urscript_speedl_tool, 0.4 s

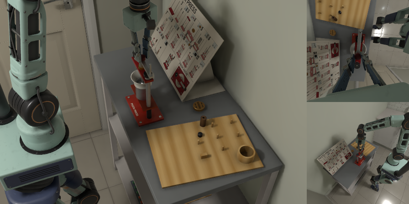R -49 820 1049, 0 100 0, -76 0 -65, 23. Base. Camera 1089, -1 71 71, 100 1 0

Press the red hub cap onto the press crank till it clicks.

speedl(in_tool([0.000, -0.001, -0.023, 0.00, 0.00, 0.00]), a=5)
rq_move(233)
set_base([0.000, 0.000, 0.000])
